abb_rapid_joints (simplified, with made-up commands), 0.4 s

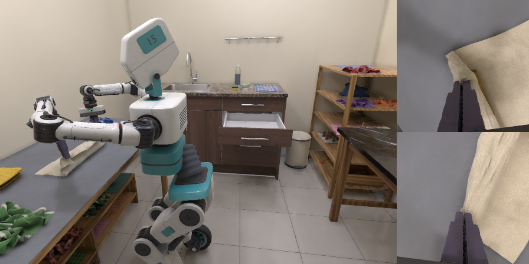R joints 104 32 -93 87 -72 96 -47, 473 -143 864, -11 5 -99, 97 22 -9, 2. L joints 104 30 -93 84 108 -97 128, 481 138 864, -11 -4 -99, 95 -29 -10, 2. Torso joints 201. Base. Camera -286 1062 1351, 13 -93 -35, -99 -13 -2
T_ROB_R: MoveAbsJ [103.8,32.3,-92.7,87.4,-71.9,96.4,-46.6], v10, fine, tool0;
T_ROB_R: g_MoveTo 2.1;
T_ROB_L: MoveAbsJ [103.9,30.2,-93.3,84.4,108.4,-96.6,128.5], v10, fine, tool0;
T_ROB_L: g_MoveTo 2.1;
Set_torso [201.2];
Set_base [0.0,0.0,0.0];

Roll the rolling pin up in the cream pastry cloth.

T_ROB_R: MoveAbsJ [104.5,32.3,-93.8,87.3,-73.1,97.7,-42.6], v30, fine, tool0;
T_ROB_R: g_MoveTo 0.0;
T_ROB_L: MoveAbsJ [104.6,30.0,-94.4,83.8,107.0,-97.9,132.0], v30, fine, tool0;
T_ROB_L: g_MoveTo 0.0;
